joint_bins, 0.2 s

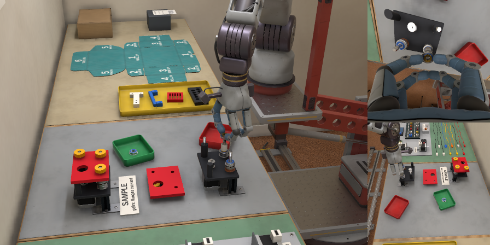R joints -60 26 105 0 49 137, 569 459 915, 0 -1 -100, 23 -97 1, 17, tips 18 -17 131, 18 16 131, -18 6 130, -18 -6 130. Torso joints 342. Camera 839 1392 1502, -14 -86 -50, -99 16 0

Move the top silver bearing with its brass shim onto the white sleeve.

128 129 128 128 127 128 5 128 128 128 128 128 128 128 128 128 128 128 128 128
